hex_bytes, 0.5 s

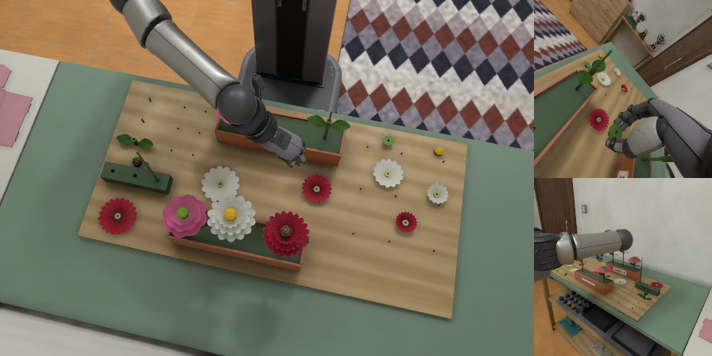R 30 925 366, -1 100 -1, 92 0 -39, 19, tips 13 22 105, 20 53 105, 5 54 106, -8 35 50. Base. Camera 1859, -1 95 32, 100 1 0

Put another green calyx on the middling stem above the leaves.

B3F9C04177FA8099DDF26800800800800800800800800800800800800800800800
